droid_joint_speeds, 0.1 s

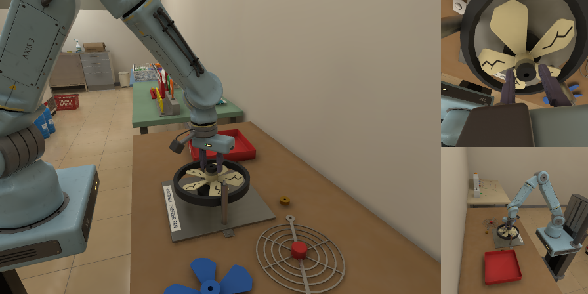R joints 28 32 29 118 -36 42 -37, 497 -44 110, 0 0 -100, 70 -72 0, 37. Torso joints 522. Base. Camera 356 -621 429, 28 87 -41, 95 -31 -2

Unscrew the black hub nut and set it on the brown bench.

[-0.49, -0.08, -0.56, -0.07, 0.48, -0.11, 1.93, 0.49, 0.001, 0.000, 0.000, 0.00]
